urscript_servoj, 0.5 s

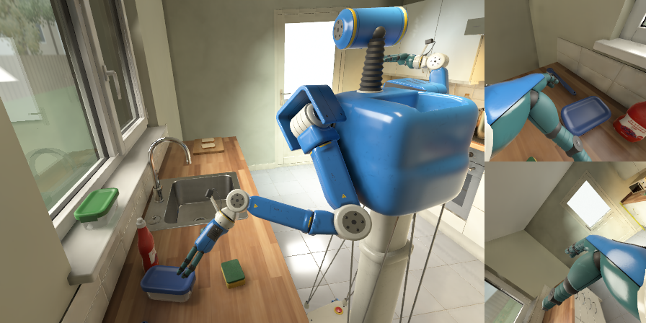R joints 6 54 63 122 94 -74 84, 407 -426 665, 55 84 1, 84 -55 0, 96, tips 15 -12 123, 21 106 124, 4 106 125. L joints -46 0 56 128 4 -68 112, 31 652 171, 47 49 -74, 81 -58 13, 96, tips 15 36 106, 21 -130 107, 4 -130 108. Torso joints 839. Base. Camera -629 694 737, 87 -30 -39, -35 -94 -5
servoj([0.1031, 0.9449, 1.1003, 2.1280, 1.6324, -1.2865, 1.4700]) # right
rq_move(0) # right
set_thumb([0.015, -0.012, 0.123]) # right
set_index([0.021, 0.106, 0.124]) # right
set_middle([0.004, 0.106, 0.125]) # right
servoj([-0.8063, 0.0027, 0.9781, 2.2400, 0.0714, -1.1868, 1.9595]) # left
rq_move(0) # left
set_thumb([0.015, 0.036, 0.106]) # left
set_index([0.021, -0.130, 0.107]) # left
set_middle([0.004, -0.130, 0.108]) # left
set_torso([0.839])
set_base([0.000, 0.000, 0.0000])

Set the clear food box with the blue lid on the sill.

servoj([0.1032, 0.9456, 1.1006, 2.1307, 1.6317, -1.2863, 1.4730]) # right
servoj([-0.7250, 0.0485, 0.9656, 2.0967, 0.0191, -1.1253, 1.9633]) # left
set_index([0.022, -0.130, 0.107]) # left
set_middle([0.004, -0.131, 0.108]) # left
